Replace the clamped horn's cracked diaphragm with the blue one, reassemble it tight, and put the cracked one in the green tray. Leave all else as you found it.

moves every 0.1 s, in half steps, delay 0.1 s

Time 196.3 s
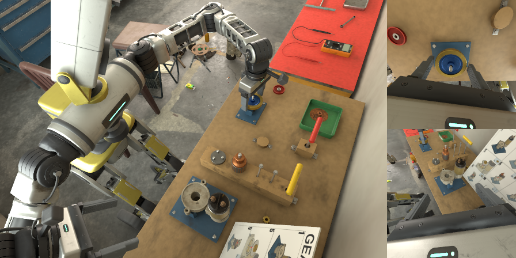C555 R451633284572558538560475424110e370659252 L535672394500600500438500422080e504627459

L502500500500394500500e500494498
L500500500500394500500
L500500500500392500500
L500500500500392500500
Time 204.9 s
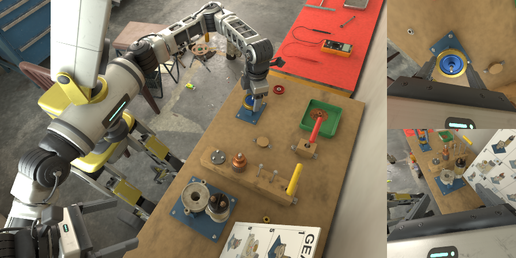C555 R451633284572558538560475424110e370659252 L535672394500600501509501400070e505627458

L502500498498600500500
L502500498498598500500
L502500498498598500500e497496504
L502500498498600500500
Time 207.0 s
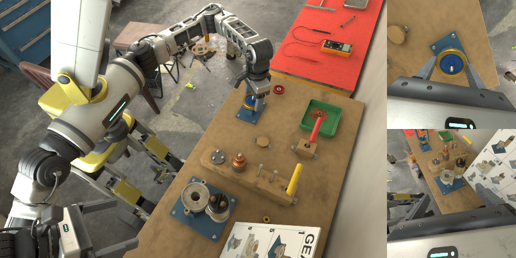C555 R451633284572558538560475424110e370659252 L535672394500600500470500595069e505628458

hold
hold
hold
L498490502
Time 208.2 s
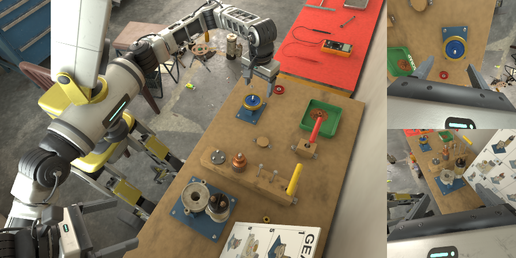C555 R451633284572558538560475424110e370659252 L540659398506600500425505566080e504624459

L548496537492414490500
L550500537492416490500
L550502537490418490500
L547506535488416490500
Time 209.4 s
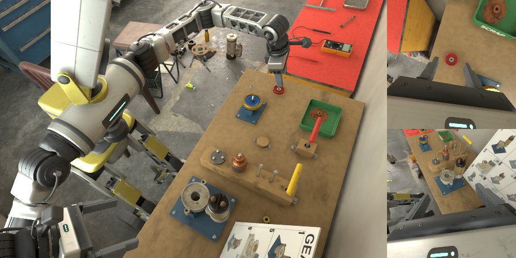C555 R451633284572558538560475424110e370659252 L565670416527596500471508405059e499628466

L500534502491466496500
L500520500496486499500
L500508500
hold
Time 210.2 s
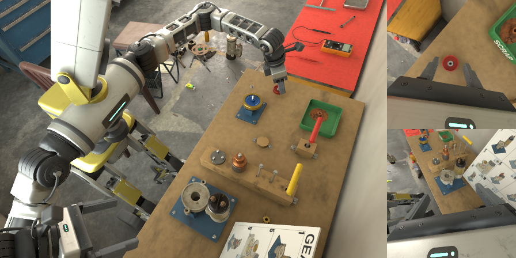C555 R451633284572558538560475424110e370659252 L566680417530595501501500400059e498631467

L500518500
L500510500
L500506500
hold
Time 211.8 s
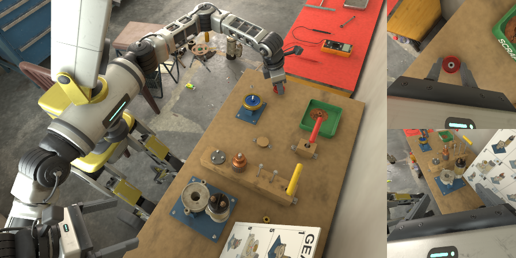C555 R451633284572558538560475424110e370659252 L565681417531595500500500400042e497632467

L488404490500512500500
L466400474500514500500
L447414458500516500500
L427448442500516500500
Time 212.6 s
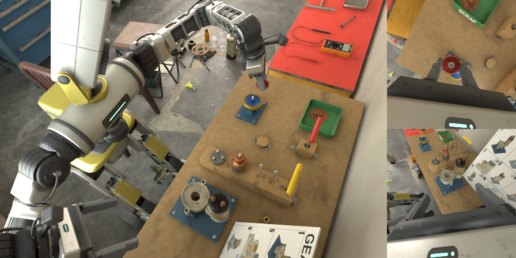C555 R451633284572558538560475424110e370659252 L542657398531595494480500402042e499626466

L475528479
L493520495
hold
hold
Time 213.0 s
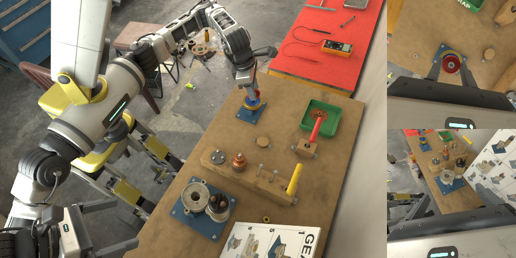C555 R451633284572558538560475424110e370659252 L536662394530595493477500403042e499626465

hold
L500504500
L498508498
L498514498
L500518500
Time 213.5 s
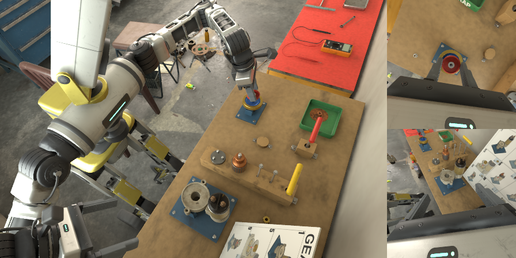C555 R451633284572558538560475424110e370659252 L536663394530595493477500403042e499626465

L500520502
L500520500
L500512500
hold
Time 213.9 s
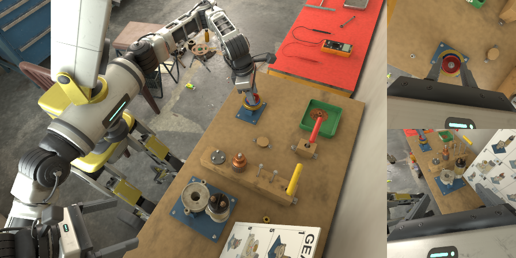C555 R451633284572558538560475424110e370659252 L536667394530595493477500403042e499628466

L500502500
hold
L500502500500500500511
hold
hold
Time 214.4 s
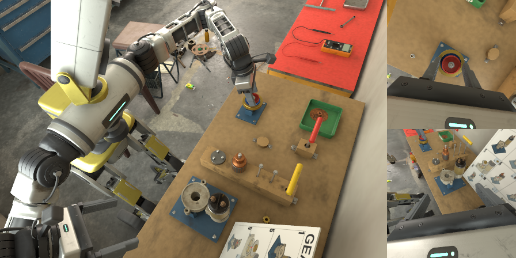C555 R451633284572558538560475424110e370659252 L536667394530595493477500403053e499628466

hold
L500496500
L500480500
L501464504500498502500
L505460531496480509500
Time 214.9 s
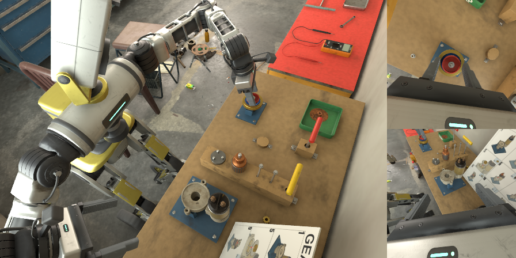C555 R451633284572558538560475424110e370659252 L536666394530595493477500403053e499627466

L509466565493462519468
L513480590492454521500
L511498597496454522500
L511526589498450522500
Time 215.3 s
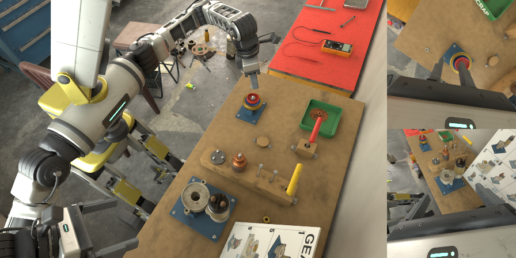C555 R451633284572558538560475424110e370659252 L538659406521598495500494400022e494627470

L511550575498446522500
L507570552500450520500
L503578529503456519500
L502564513502470511500
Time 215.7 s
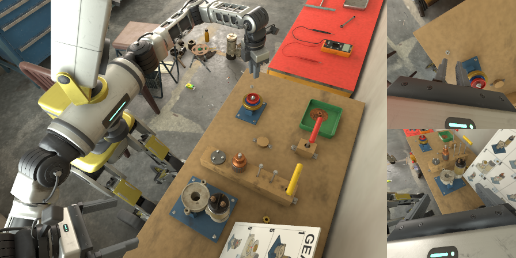C555 R451633284572558538560475424110e370659252 L540668422506600498539496408021e489629475

L502540502501486504500
L498518500
hold
hold
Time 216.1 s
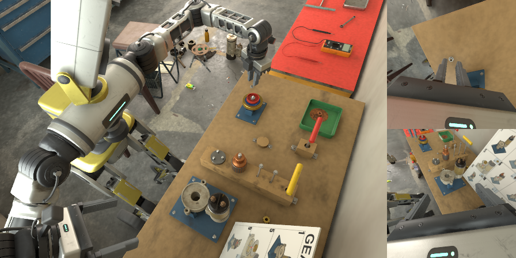C555 R451633284572558538560475424110e370659252 L540678424500600500552500414021e489631475

hold
L502514498
L502528498
L500528500
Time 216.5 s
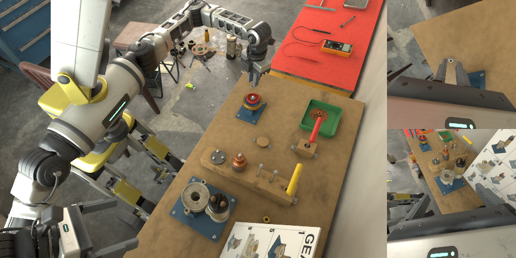C555 R451633284572558538560475424110e370659252 L540680424500600500552500414021e489631475

L498520500
L498512500
hold
hold
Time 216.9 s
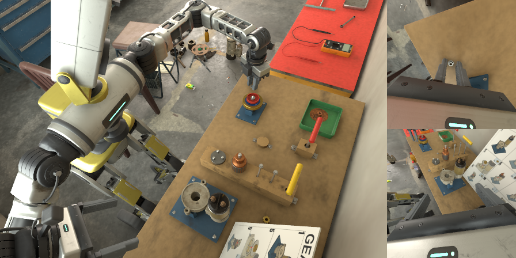C555 R451633284572558538560475424110e370659252 L540684424500600500552500414021e489632475

L500500500500500500478
hold
hold
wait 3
L500482500500498500500
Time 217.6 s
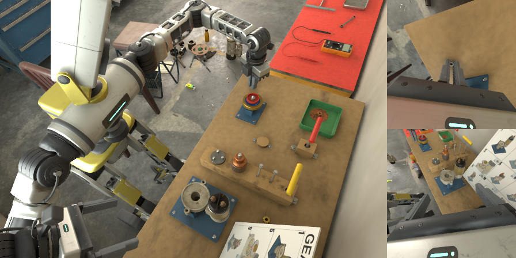C555 R451633284572558538560475424110e370659252 L540684424500600500552500414009e489632475

L500462500500494500500
L501436494500480500500
L498414487500466500500
L495408471500458500500e525478476
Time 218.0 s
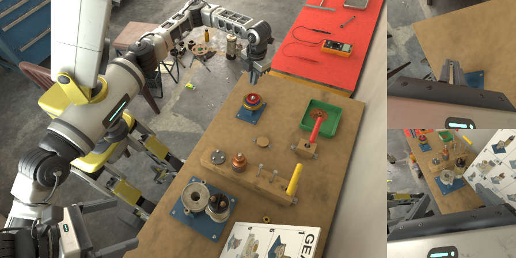C555 R451633284572558538560475424110e370659252 L540676423500600500558500418009e490631475

L492416452500454500500e534474467
L489442427500454500500e545478455
L484470408500454502500e548484448
L485496402500456502500e547486443
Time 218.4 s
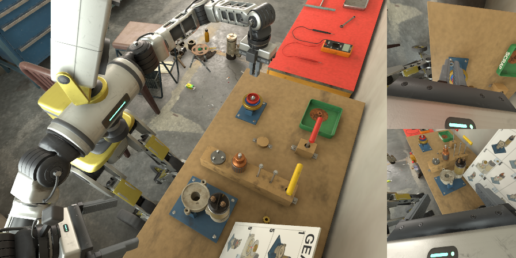C555 R451633284572558538560475424110e370659252 L538659413501600500581499442009e497626468

L486512408500462500500e540490446
L490524441500474500500
L494528475500484500500
L499518494498492500500
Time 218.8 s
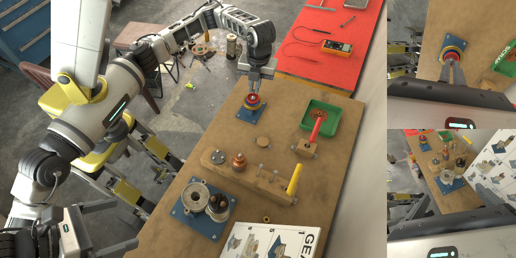C555 R451633284572558538560475424110e370659252 L535660395500600501594500466009e505624457

hold
hold
L502504502
L502508502
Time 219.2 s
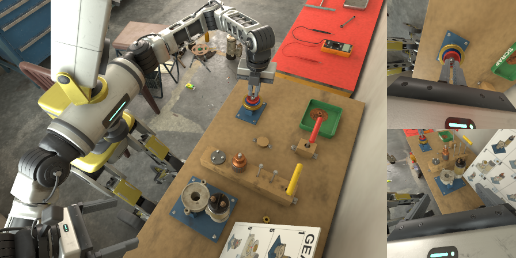C555 R451633284572558538560475424110e370659252 L535662394500600500595500469009e505625457

L500512502
L500512502
L500508500
hold
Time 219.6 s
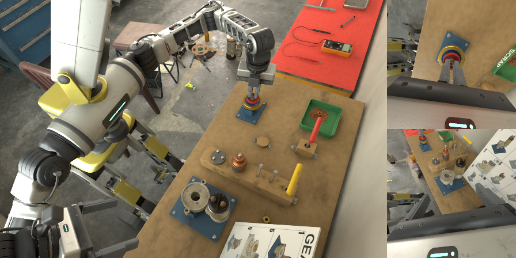C555 R451633284572558538560475424110e370659252 L535665394500600500595500469009e505626458

hold
L500502500500534500500
L500502500500568500500
L500502500500586500500
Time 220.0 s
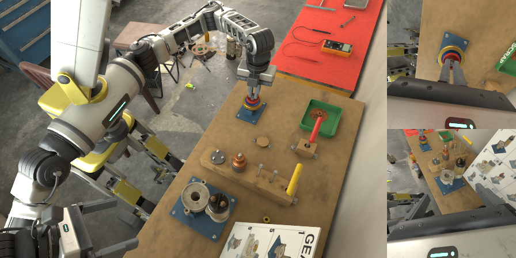C555 R451633284572558538560475424110e370659252 L535665394500600500588500453009e505626458

L500502502500596500500
L502502502502602500500
L502502502502602500500e500498500
L502502500500600500500
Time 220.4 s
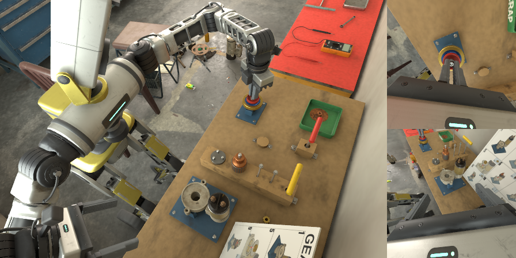C555 R451633284572558538560475424110e370659252 L535665394500600500535500406009e505627458

L502502500500600500500
L502502500500602500500
L502502500500602500500
L502502500500600500500
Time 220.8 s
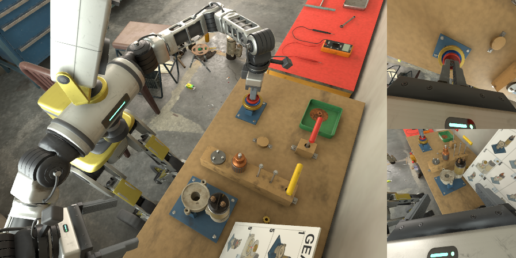C555 R451633284572558538560475424110e370659252 L535665394500600500460500408009e505627457

L502502500500600500500e500496498
L502502500500602500500
L502502500500602500500
L502502500500600500500
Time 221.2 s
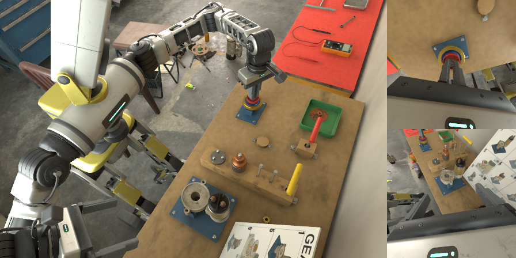C555 R451633284572558538560475424110e370659252 L535665394500600500408500462009e505627457

L502502500500600500500
L502502500500602500500
L502502500500602500500
L502502498500600500500e500498500
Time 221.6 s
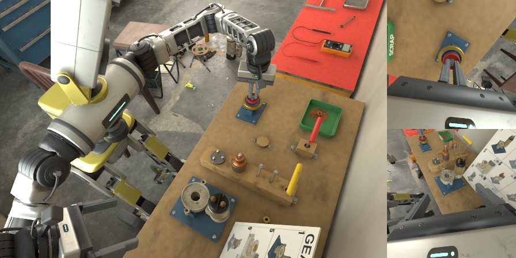C555 R451633284572558538560475424110e370659252 L535665394500600500407499537009e506628457

L502502498498600500500
L502502498498602500500
L502502500500602500500
L502502498500600500500
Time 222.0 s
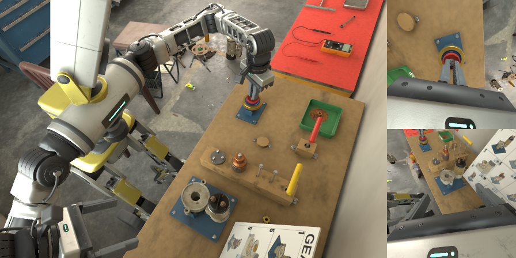C555 R451633284572558538560475424110e370659252 L535665394500600500458500591009e505628457

L500502498500600500500
L500502498500602500500e497494504
L500502500500600500500
L500502500500588500500
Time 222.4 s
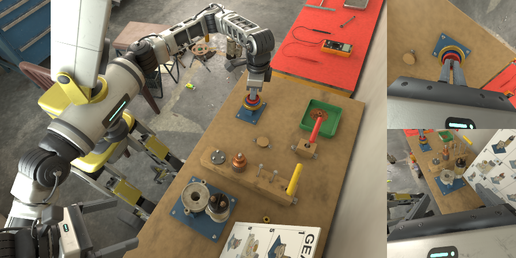C555 R451633284572558538560475424110e370659252 L535665394500600500532500595009e505628457

L500502500500572500500
L500502498500552500500
L500502498500532500510
L500502498500514500508
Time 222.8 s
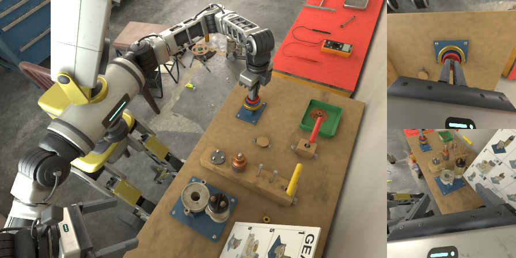C555 R451633284572558538560475424110e370659252 L535665394500600500573500569009e505628457

hold
hold
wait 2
L500500500500468500500
L500500502500432500500
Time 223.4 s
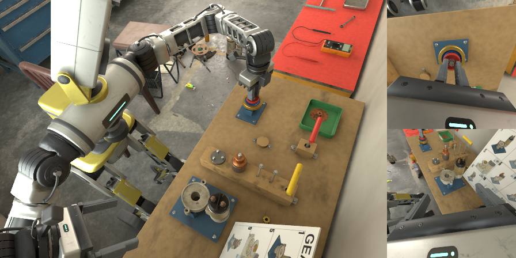C555 R451633284572558538560475424110e370659252 L535665394500600500575500566017e506628457

L500500500500408500500
L500500500500396500500
L500500500500392500500
L500500500498390500500e498492502
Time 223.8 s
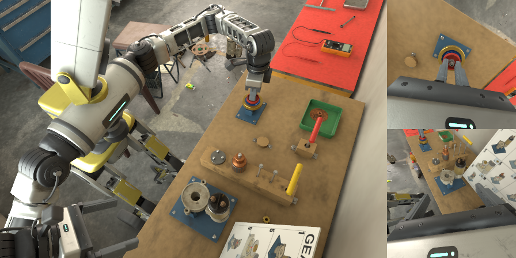C555 R451633284572558538560475424110e370659252 L535665394500600500521500598017e506629457

L500500500500390498500
L500498500500390500500
L500500500500390500500
L500500500500390500500
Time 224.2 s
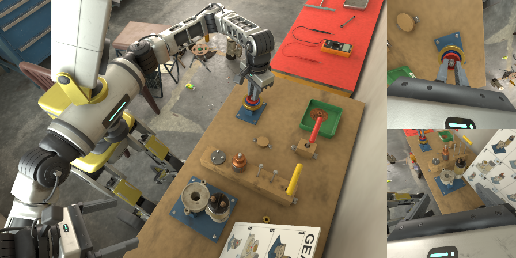C555 R451633284572558538560475424110e370659252 L535665394500600500442500581017e505628457

L500500500500390500500
L500500500500390500500
L500500500500390500500e497492504
L500500500500390498500
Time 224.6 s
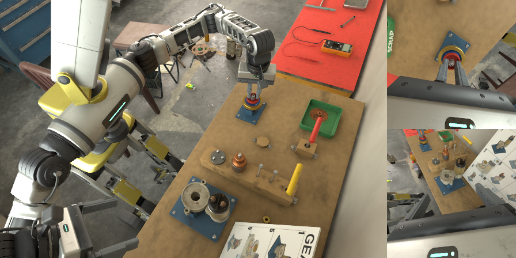C555 R451633284572558538560475424110e370659252 L535665394500600500401500512017e505628457

L500500500500390498500
L500500500500390500500
L500500500500388500500
L500500500500388500500
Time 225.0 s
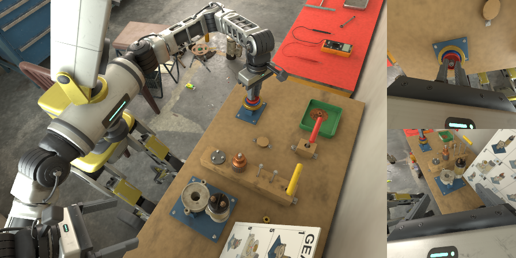C555 R451633284572558538560475424110e370659252 L535665394500600500425500434017e505627457

L500498500500390500500
L500498500500390500500e497494504
L500500500500390500500
L500500500500390498500
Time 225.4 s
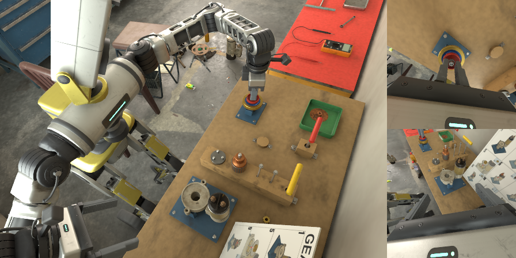C555 R451633284572558538560475424110e370659252 L535665394500600500499500400017e505627457

L502500500500390500500
L500500500500392500500
L500500500500406500500e500494498
L500500500500426500500
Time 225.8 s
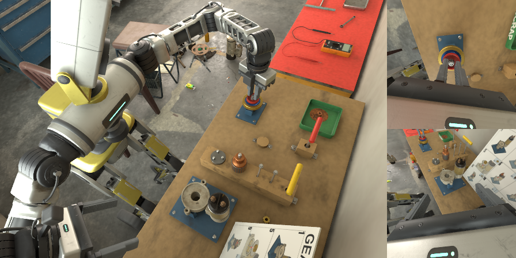C555 R451633284572558538560475424110e370659252 L535665394500600500573500431017e505627458

L500500500500450500500
L500500500500470500500
L500500500500486500500
hold
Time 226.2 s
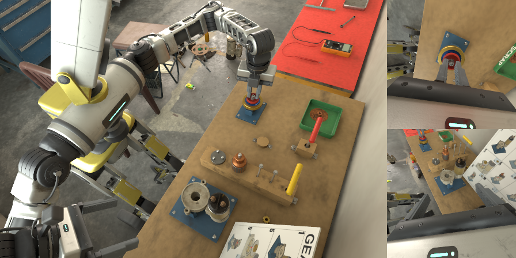C555 R451633284572558538560475424110e370659252 L535665394500600500594500466017e505626458

hold
L500500500500500500483
hold
hold
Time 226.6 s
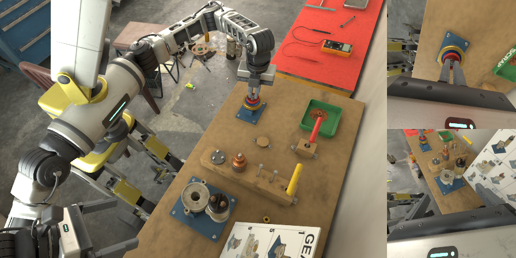C555 R451633284572558538560475424110e370659252 L535665394500600500595500468009e505626458

hold
L500500500500506500500
L500500500500534500500
L500500500500564500500
L500500500500588500500
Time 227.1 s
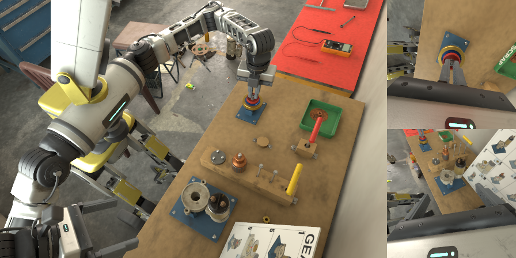C555 R451633284572558538560475424110e370659252 L535665394500600500591500458009e505626458

L500500500500604500500
L500500500500610500500e500494498
L500500500500610500500
L500500500500610500500
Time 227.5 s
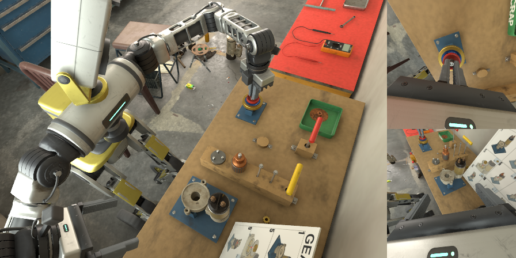C555 R451633284572558538560475424110e370659252 L535665394500600500539500408009e505626458

L500500500500610500500
L500500500500610500500
L500500500500610500500
L500500500500610500500
